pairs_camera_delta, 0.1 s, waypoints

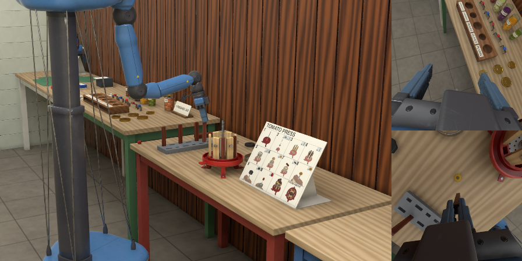R 48 -58 3089, 24 95 21, -14 25 -96, 11. L -718 -416 3572, -4 56 83, 100 -2 6, 94. Base. Camera 1673, 0 -97 -25

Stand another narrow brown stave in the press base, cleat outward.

R: position x=-5 y=+7 z=-37 rotation rx=+0.0 ry=+6.4 rz=+1.8 grip=-11 | L: position x=+0 y=+0 z=+1 rotation rx=+0.0 ry=+0.2 rz=+0.2 | base forward=+0 left=+0 turn_left=+0.0
